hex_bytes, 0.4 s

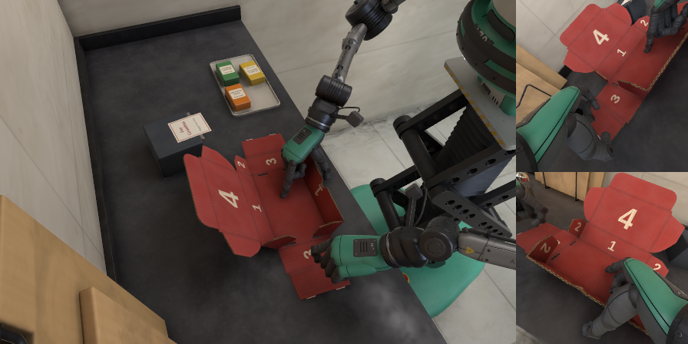R 111 732 531, 18 93 -34, -89 1 -45, 71, tips 15 -10 122, 15 108 123, 6 44 74, -10 40 66, -21 39 59. L 155 713 319, -12 99 2, 98 13 -14, 28, tips 16 -17 106, 16 -76 107, 6 -44 74, -10 -40 66, -21 -39 60. Base. Camera 743, 0 79 61, 100 0 0

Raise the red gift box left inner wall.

80080080080080080069F8008008008008008008008008008008008008008008007FE84B97E7EA7FA7E6B59800800800800800800800800800800800800800800800800800800
